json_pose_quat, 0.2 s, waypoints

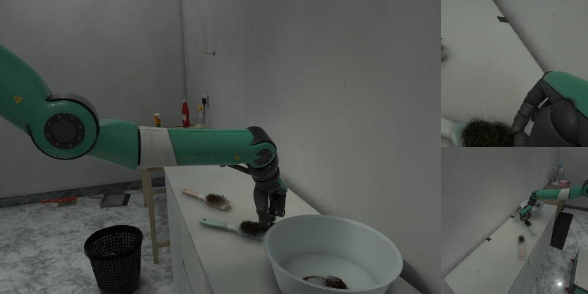R 796 121 33, -8 -6 -99, 80 60 -10, 0, tips 20 52 131, 28 66 135, 9 56 79. Camera 466 -586 477, 27 92 -28, 96 -29 -3
{"arm": {"position": [0.796, 0.121, 0.033], "rotation": [0.024, -0.448, -0.893, 0.045], "gripper": 0.000, "thumb": [0.020, 0.052, 0.131], "index": [0.028, 0.066, 0.135], "middle": [0.009, 0.056, 0.079]}}

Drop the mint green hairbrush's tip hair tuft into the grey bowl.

{"arm": {"position": [0.796, 0.121, 0.037], "rotation": [0.021, -0.449, -0.892, 0.041], "thumb": [0.027, 0.063, 0.125], "index": [0.031, 0.052, 0.126]}}
